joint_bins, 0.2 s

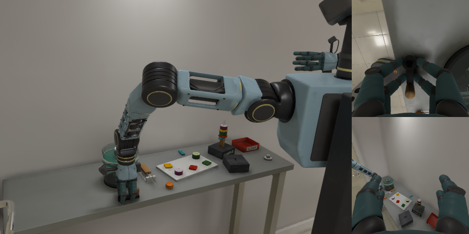R joints 35 42 -11 136 87 -54 86, 420 -49 477, 40 91 -7, 92 -40 2, 112, tips 19 -66 131, 19 66 131, -19 66 131, -19 -66 131. L joints 24 105 -75 93 -72 41 -5, 248 596 15, 0 0 -100, 97 22 0, 23, tips 19 18 131, 19 -21 130, -19 -14 131, -19 13 131. Torso joints 778. Base. Camera -729 581 648, 94 -14 -33, -13 -99 5

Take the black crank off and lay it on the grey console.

128 128 128 128 128 128 128 255 128 128 128 128 128 128 128 128 128 128 128 128 128 128 128 128 128 128 128 22 128 135 130 127 117 132 127 116 134 127 139 133 128 128 128 128
